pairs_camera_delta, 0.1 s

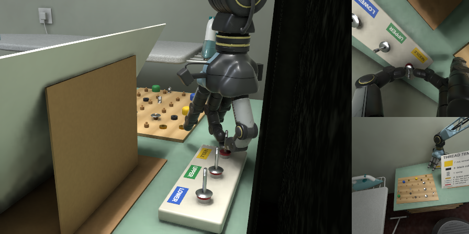R 94 50 656, -2 94 33, -36 -32 88, 16, tips 0 -23 158, 30 110 169, 0 16 160, -30 108 170. Camera 1077, 2 -94 -34

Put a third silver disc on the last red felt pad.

position x=+0 y=+5 z=+2 grip=-15 thumb thumb_x=+0 thumb_y=+2 thumb_z=-1 index index_x=+0 index_y=+4 index_z=-3 middle middle_x=+0 middle_y=-5 middle_z=-2 ring ring_x=+0 ring_y=+6 ring_z=-5
